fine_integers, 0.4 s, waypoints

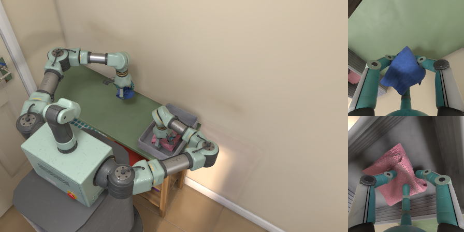R 459 -149 34, 11 0 -99, -51 86 -6, 38, tips 0 -31 147, 27 16 146, -16 9 145. L 541 152 134, 0 0 -100, 9 100 0, 33, tips 0 26 146, 20 -11 146, -21 -12 146. Base. Camera -316 -561 1388, 55 26 -79, 51 -86 7
45870,-14856,3425,-8088,29296,-492,3800,0,-3089,14665,2729,1597,14629,-1589,947,14495,54083,15195,13353,1449,31381,-35,3291,0,2610,14630,2022,-1148,14613,-2066,-1227,14621,0,0,0

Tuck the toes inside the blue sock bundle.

45824,-14908,6233,-8087,29297,-488,4775,0,-2989,14665,2629,1497,14629,-3147,1814,14714,54114,15009,13308,1449,31379,-52,3281,0,2589,14629,1973,-1146,14609,-2053,-1228,14619,-4,8,-1
